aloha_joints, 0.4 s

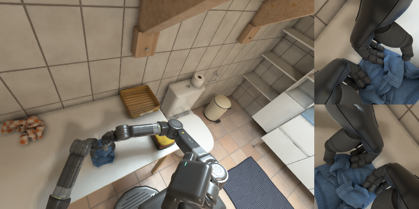R joints 76 6 -78 90 54 -81 55, 459 109 54, -23 -1 -97, 87 45 -21, 40, tips 15 19 124, 21 74 125, 4 74 126, -12 75 122, -28 77 110. L joints 43 40 -32 111 55 -92 17, 462 196 52, -23 2 -97, -87 44 21, 39, tips 15 -20 124, 21 -74 126, 4 -75 125, -12 -75 122, -28 -77 109. Torso joints 247. Base. Camera 90 235 994, 45 -47 -76, -48 -84 23
[0.758, 0.693, -0.554, 1.929, 0.968, -1.613, 0.301, 0.41, 0.015, -0.020, 0.124, 0.021, -0.074, 0.126, 0.004, -0.075, 0.125, -0.012, -0.075, 0.122, -0.028, -0.077, 0.109, 1.325, 0.111, -1.355, 1.564, 0.942, -1.409, 0.954, 0.42, 0.015, 0.019, 0.124, 0.021, 0.074, 0.125, 0.004, 0.074, 0.126, -0.012, 0.075, 0.122, -0.028, 0.077, 0.110, 0.247, 0.000, 0.000, 0.000]

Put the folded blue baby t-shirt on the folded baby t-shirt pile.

[0.751, 0.705, -0.558, 1.960, 0.986, -1.651, 0.321, 0.41, 0.015, -0.020, 0.124, 0.021, -0.074, 0.126, 0.004, -0.074, 0.125, -0.012, -0.074, 0.122, -0.028, -0.076, 0.109, 1.322, 0.104, -1.353, 1.586, 0.963, -1.447, 0.974, 0.42, 0.015, 0.020, 0.125, 0.021, 0.074, 0.125, 0.004, 0.074, 0.126, -0.012, 0.075, 0.122, -0.027, 0.076, 0.110, 0.247, 0.000, 0.000, 0.000]
